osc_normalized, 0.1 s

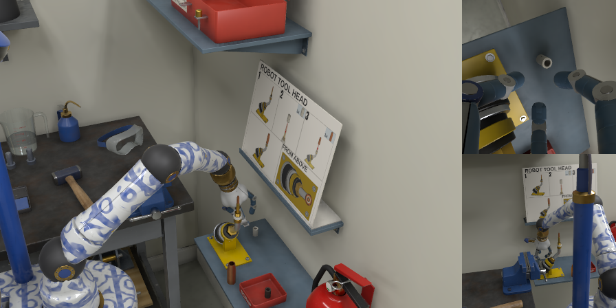R 622 229 94, 37 4 -93, 70 -67 25, 38, tips 0 -27 147, 23 14 147, -23 13 147. Camera 128 -1065 1212, 27 80 -54, 95 -32 1

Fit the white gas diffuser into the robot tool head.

[0.033, -0.002, -0.038, 0.032, 0.005, -0.046, 0.47, 0.000, 0.000, 0.000, 0.000, 0.000, 0.000, 0.000, 0.000, 0.000]
